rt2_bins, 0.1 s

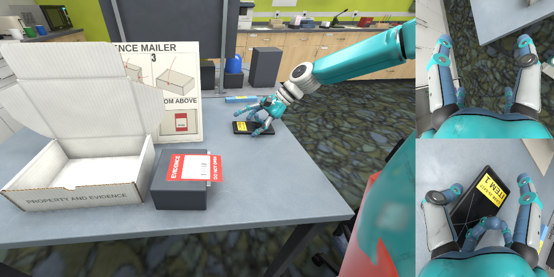R 413 -516 12, 43 44 -79, 72 -70 1, 93, tips 0 -54 122, 72 0 123, 0 52 123, 17 0 79. L 446 344 236, 64 -17 -75, -26 -97 0, 126, tips 0 73 123, 73 0 123, 0 -73 123, -73 0 123. Base. Head -42 38. Camera 140 -58 351, 58 -53 -62, -67 -74 0

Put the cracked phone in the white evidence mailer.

0 128 128 128 128 128 128 69 128 128 128 128 128 128 128 129 129 128 128 128 128 128 128 128 128 128 0 128 128 128 128 128 128 128 128 128 128 128 128 128 128 128 128 128
